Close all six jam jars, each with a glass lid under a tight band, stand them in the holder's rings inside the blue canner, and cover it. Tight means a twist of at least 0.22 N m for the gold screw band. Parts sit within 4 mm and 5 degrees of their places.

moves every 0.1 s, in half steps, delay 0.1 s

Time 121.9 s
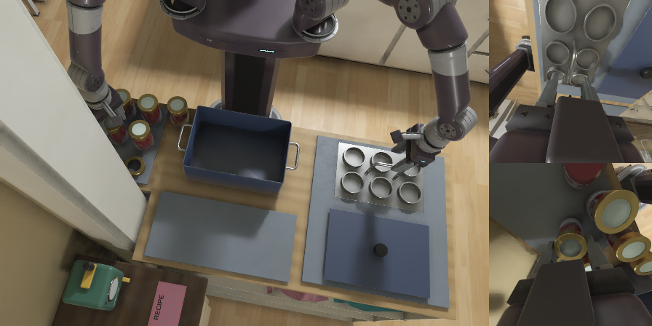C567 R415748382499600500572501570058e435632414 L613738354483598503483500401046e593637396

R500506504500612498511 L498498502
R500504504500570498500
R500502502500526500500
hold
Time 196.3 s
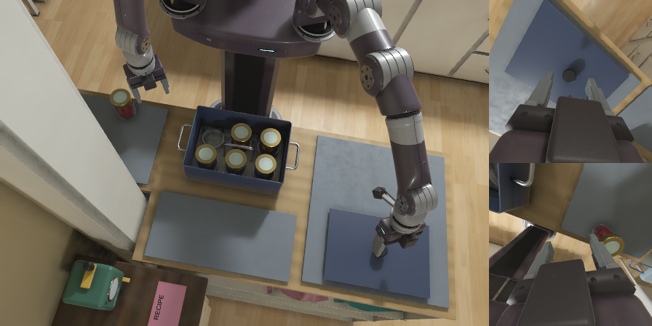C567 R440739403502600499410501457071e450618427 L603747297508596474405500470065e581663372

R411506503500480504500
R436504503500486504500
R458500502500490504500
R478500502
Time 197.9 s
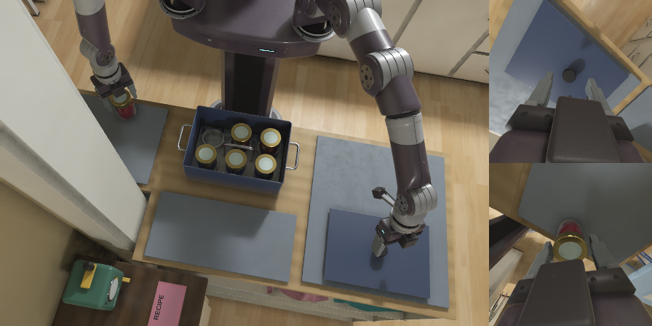C567 R418751404500600500418500442071e433629422 L603747297508596474405500470065e581663373

hold
hold
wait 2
R498496502
R500482502
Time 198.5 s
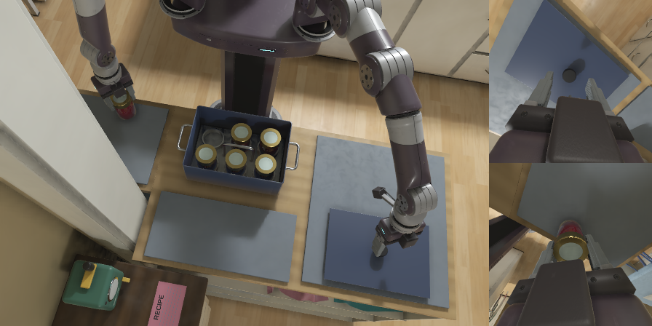C567 R418752404500600500418500442058e433629422 L603747297508596474405500470065e581663372

R502460500
R508430495
R517408487
R539406469
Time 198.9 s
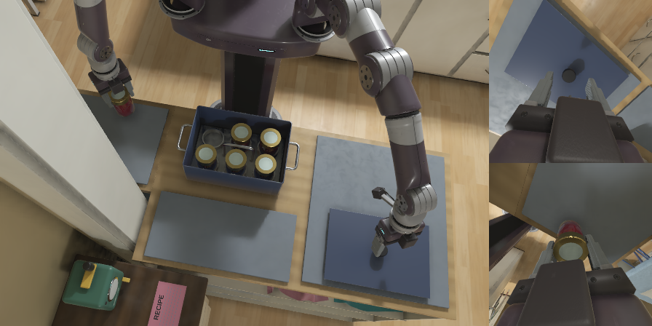C567 R419744403500600500418500442058e437623425 L603747297508596474405500470065e581663373

R560418451
R580444436
R590470433
R601484440
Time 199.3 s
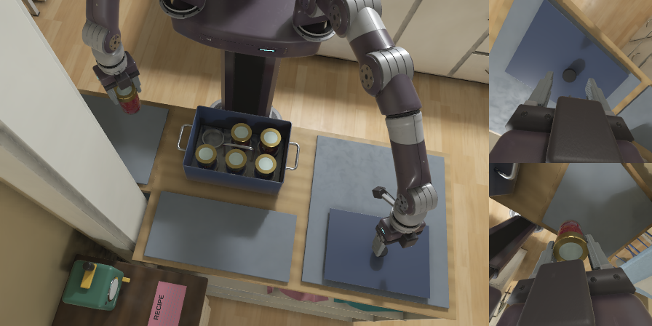C567 R431727393499600501418500442058e449614430 L603747297508596474405500470065e581663372

R610488453
R617488472
R620488484
R621488492
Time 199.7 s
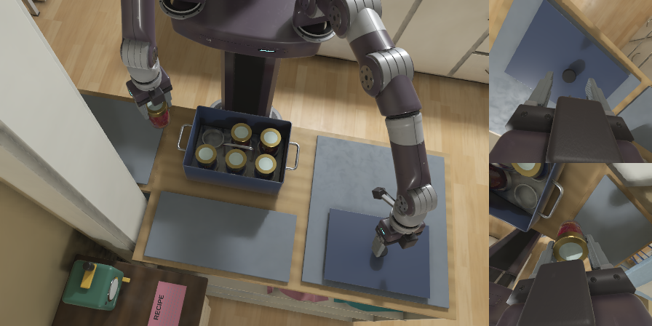C567 R454725382499600501418499442058e460614426 L603747296508596474405500470065e581663373

R617488498
R596490504
R580492507
R554494504
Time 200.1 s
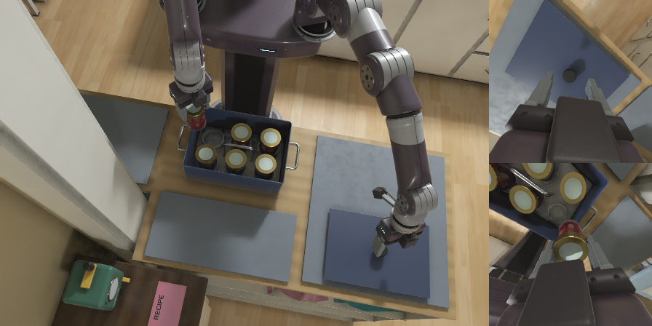C567 R478723381499600500418499442058e471614426 L604747297508596474405500470065e581663373

R536494505
R518494503
hold
hold
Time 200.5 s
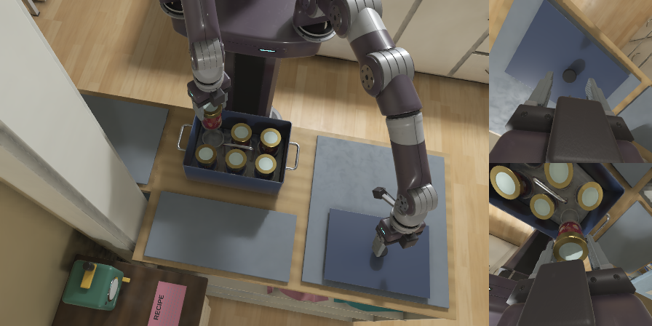C567 R487722381500600500418500442058e474614426 L603747297508596474405500470065e581663373

R498498504
R498500504
R498514504
R500532504
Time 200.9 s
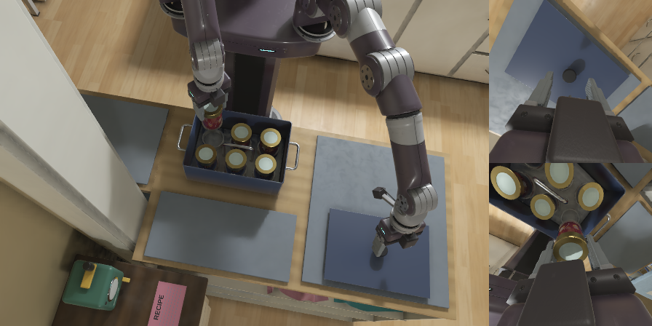C567 R487723381500600500418500442058e474614426 L603747297508596474405500470065e581663373

R500556502
R500572504
R498572504
R498560504
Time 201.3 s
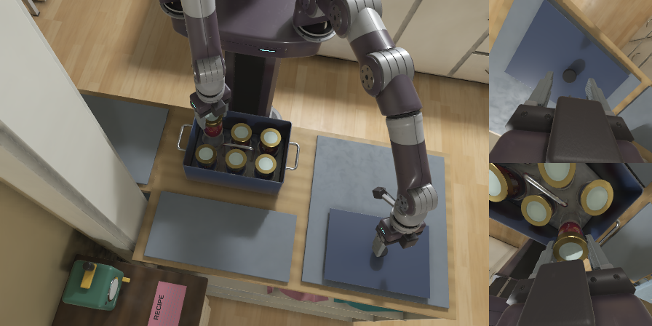C567 R487736381500600501418500442058e477620419 L603747297508596474405500470065e581663373

R498548504
R500536504
R500524504
R498516504
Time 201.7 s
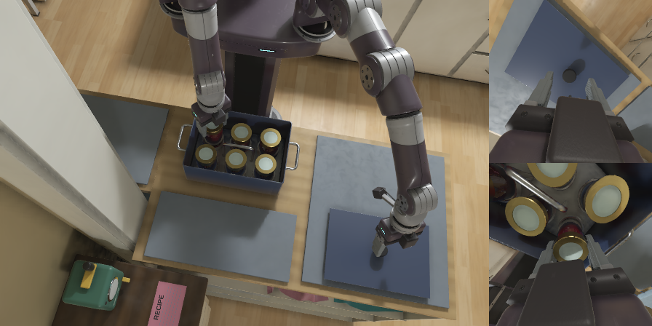C567 R487747381500600500418500442058e479628412 L603747297508596474405500470065e581663373

R498508504
hold
hold
hold
L498510504500492500500
